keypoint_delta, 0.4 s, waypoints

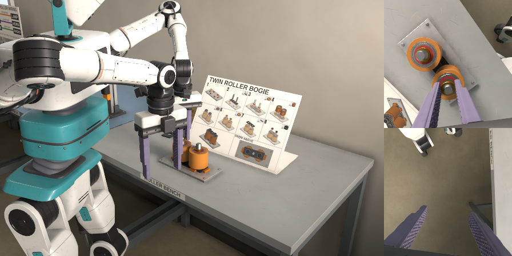R -75 516 909, 0 100 0, 83 0 56, 83. L -30 606 1304, 0 100 0, -94 -1 -33, 28. Base. Camera 1519, 0 40 92, 100 -1 0

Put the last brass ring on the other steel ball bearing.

R500500500 L500514500486500495514501505 B500500500
